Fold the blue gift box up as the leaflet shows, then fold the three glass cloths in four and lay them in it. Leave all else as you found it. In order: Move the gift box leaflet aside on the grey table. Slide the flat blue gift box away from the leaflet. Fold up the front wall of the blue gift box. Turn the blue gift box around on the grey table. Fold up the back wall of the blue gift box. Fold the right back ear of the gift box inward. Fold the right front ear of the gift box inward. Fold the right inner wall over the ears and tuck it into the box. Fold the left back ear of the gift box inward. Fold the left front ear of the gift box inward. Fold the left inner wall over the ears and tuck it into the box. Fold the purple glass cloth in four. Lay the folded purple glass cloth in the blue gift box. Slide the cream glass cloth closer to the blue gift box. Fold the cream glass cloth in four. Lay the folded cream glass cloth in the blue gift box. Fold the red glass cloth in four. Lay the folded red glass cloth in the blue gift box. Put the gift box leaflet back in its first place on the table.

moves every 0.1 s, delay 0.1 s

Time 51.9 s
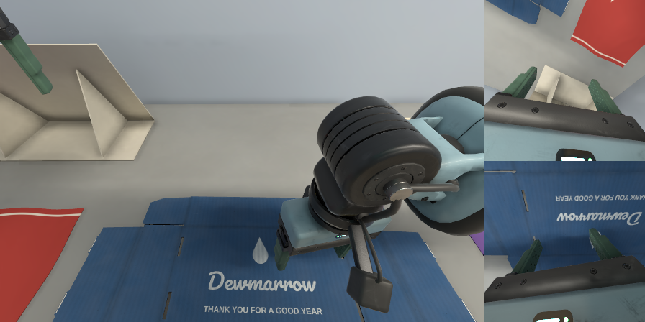C542 R523586289499600504402500481086e599546285 L414539326503599510402505479094e372521266 E500542

L503501497500503500500
hold
hold
R500499503500501500503 L508506495499507501503
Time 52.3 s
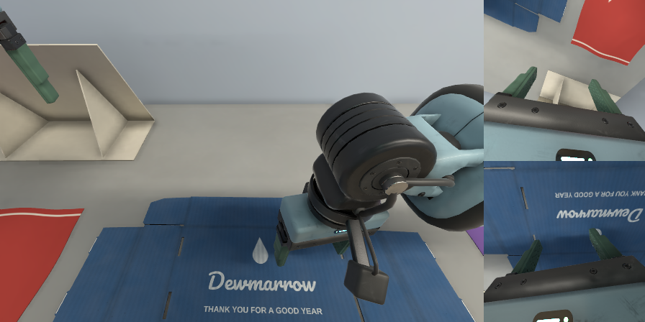C542 R523586290499600504402500482086e599546285 L415540325503600509401505485094e372521266 E500542

R501499506500502500505 L516512490498515502506
R501498508499502500500 L518513488498518502500
R501498508499502500500 L518513488498518501503
R501498508500502500500 L518513488498518501500e501500501
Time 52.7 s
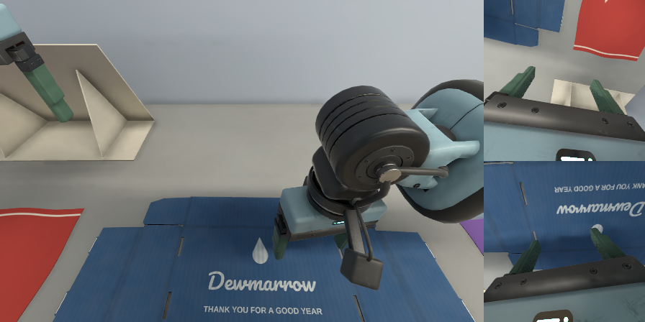C542 R523585293499600503401500484091e599546285 L422545321502600506400502506103e372523267 E500542

R501499508500502500504 L518513488498518502503e502494500
R501499508 L518512487498518502500e502496501
R501499508500501500500 L517513487498518501500
R500499508500502500500 L517513489498518501500
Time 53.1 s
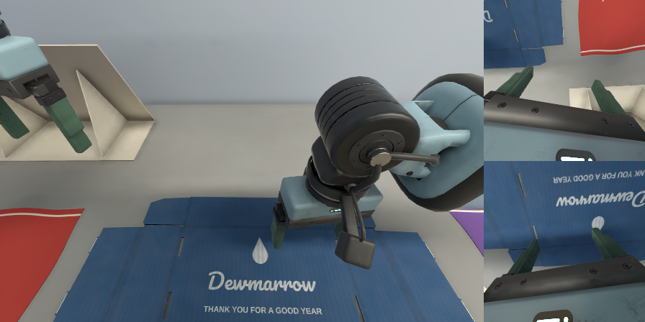C542 R523585296499600503401500487095e599546285 L430551315501600503406500534106e373523268 E500542

R500498508499502500503 L517513490498518501503
R501498508499502500500e501494500 L517512491499518501500
R501499508500502500500e500491500 L517512492499518500500
R501498508500502500500e500493500 L517512493500518500500
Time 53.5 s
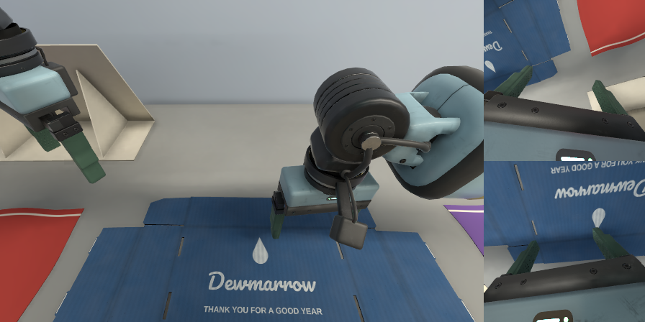C542 R524584300499600502401499490098e599545285 L437556311500600500419500558109e375524270 E500542

R500498508500502500504 L517512494500518500500
R500499508500502500500 L517512495500518500500
R501499508499502500500 L516512495500517500500e506501506
R501498508499502500500 L516512494500517500500
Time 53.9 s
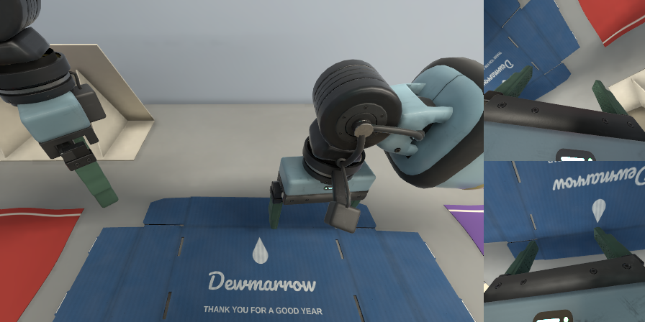C542 R524584303499600502400500493102e598543285 L445561308500600500438500578109e378527274 E500542

R501498507500502500504 L516511494500518500500
R500499508 L517512495500518499500
R500499508500502500500 L517512494500518500500
R501498508499502499500 L516512494500518500500
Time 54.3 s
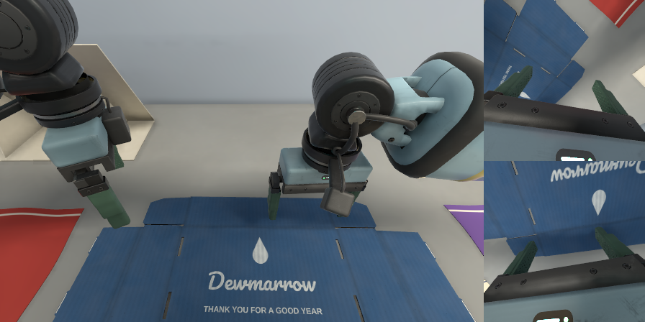C542 R524583307499600501400499495106e598543286 L452567305500600500461500592109e381528277 E500542

R501498508499502500503 L517511494500518500500
R501499508500502500500 L516512494500518500500
R501499507500502500500 L516512494500517500500
R500499506 L513509496500513499500
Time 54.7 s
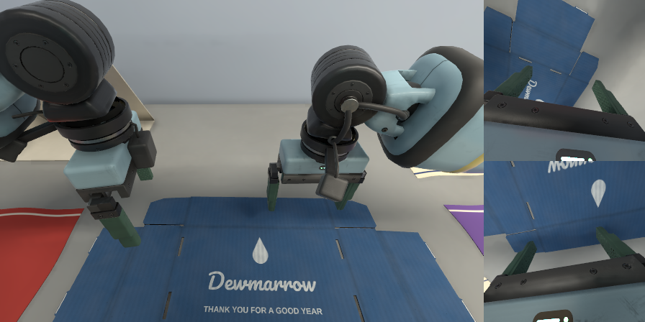C542 R525582310500600500400500499109e597542286 L459572302500600500488500599109e386531281 E500542

R500499504500501500500 L508506497500509499500
L504503499500505500500
hold
hold
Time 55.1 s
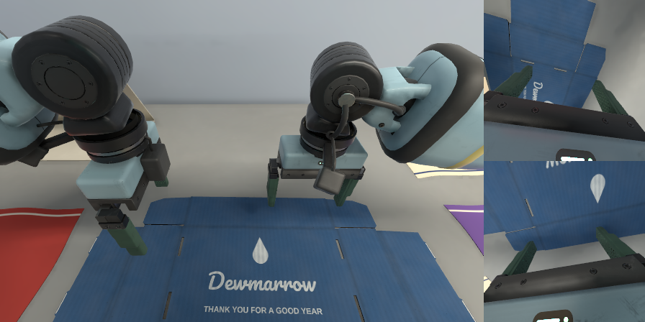C542 R525582312500600500400500500109e596542286 L462574301500600500500500600109e388533283 E500542

hold
B496498500
B486493501
L501499498 B472486501
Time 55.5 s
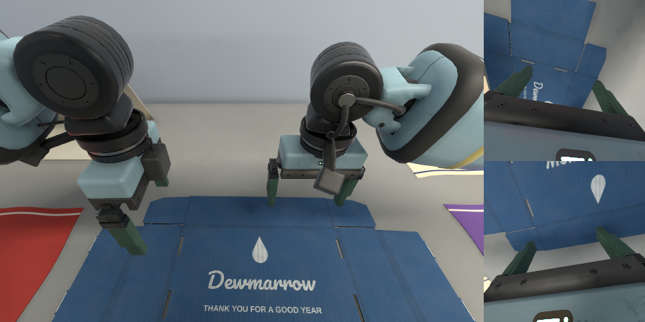C542 R525582311500600500400500500109e596542286 L462574301500600499500501600109e389533283 E500542

B460480502
B454477502
B456478502
B464482501
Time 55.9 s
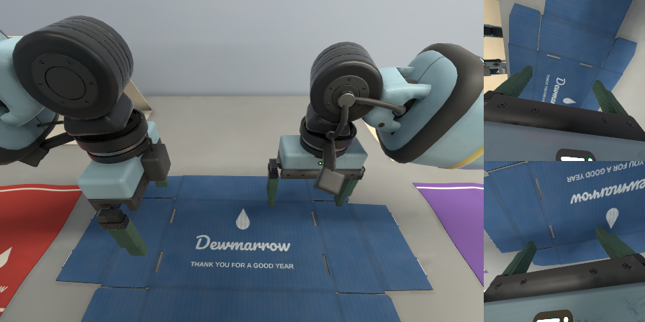C542 R525582312500600500400500500109e595542289 L462574301500600500500500600109e387533286 E500542

B477488501
B491496501
hold
hold
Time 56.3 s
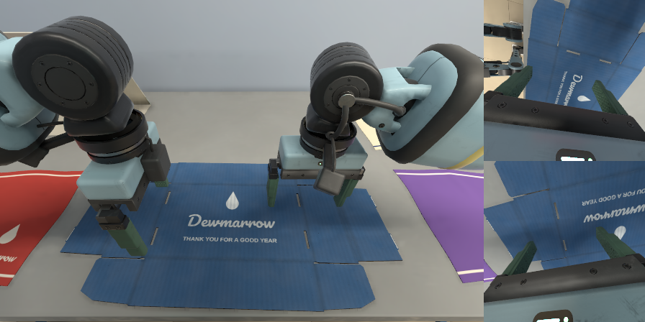C542 R525582312500600500400500500109e596542287 L462574301500600500500500600109e388533284 E500542

hold
hold
hold
hold
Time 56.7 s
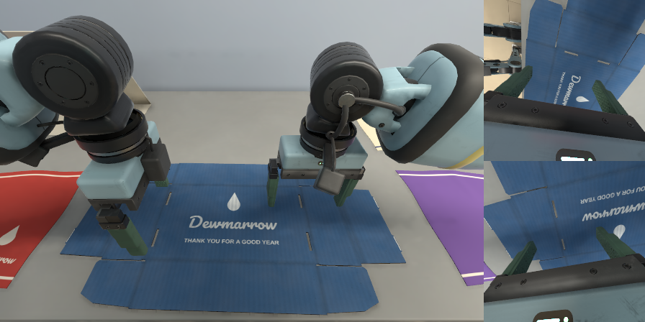C542 R525582312500600500400500500109e596542286 L462574301500600500500500600109e388533283 E500542

E500503
E500519
E500541
E500556
E500551
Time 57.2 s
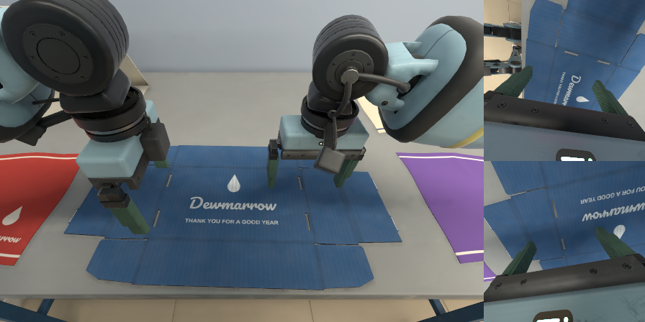C548 R525580313500600500400500500109e596540287 L462572302500600500500500600109e388531284 E500548

hold
hold
hold
hold
